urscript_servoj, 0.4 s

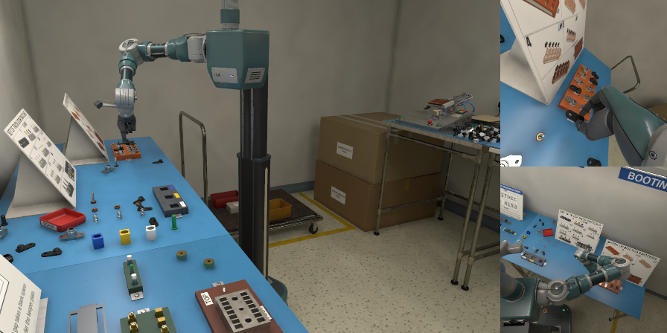R joints 87 73 -122 119 -115 96 -7, 327 -382 1001, 1 1 -100, -49 -87 -1, 1, tips 15 36 124, 16 58 125, 7 45 63, -10 43 56, -22 42 50. Torso joints 881. Base. Camera 1176 1066 1389, -72 -62 -30, -65 76 1
servoj([1.5145, 1.2665, -2.1337, 2.0719, -2.0132, 1.6791, -0.1257])
rq_move(253)
set_thumb([0.015, 0.036, 0.124])
set_index([0.016, 0.058, 0.125])
set_middle([0.007, 0.045, 0.063])
set_ring([-0.010, 0.043, 0.056])
set_little([-0.022, 0.042, 0.050])
set_torso([0.881])
set_base([0.000, 0.000, 0.0000])

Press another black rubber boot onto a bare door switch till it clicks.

servoj([1.5047, 1.5791, -2.1415, 2.0254, -2.2209, 1.5674, -0.4701])
rq_move(255)
set_thumb([0.016, 0.045, 0.121])
set_index([0.017, 0.050, 0.122])
set_base([0.000, 0.000, -0.0001])
